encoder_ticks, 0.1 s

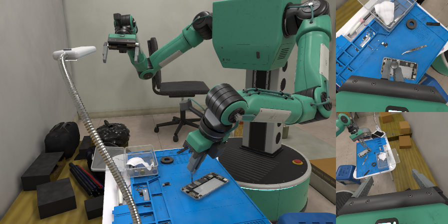R joints 34 47 -11 118 -108 83 -11, 594 -278 328, 53 50 -68, 73 -68 8, 110. L joints 45 16 -22 65 54 -97 -77, 713 186 78, -2 -45 -89, -100 7 -1, 9. Torso joints 387. Camera 1198 578 410, -68 -68 -28, -70 71 -3
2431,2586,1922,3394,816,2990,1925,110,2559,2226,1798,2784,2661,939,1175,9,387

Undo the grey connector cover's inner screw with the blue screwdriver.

2431,2586,1923,3395,817,2990,1925,110,2635,2214,1735,2661,2698,887,934,0,387
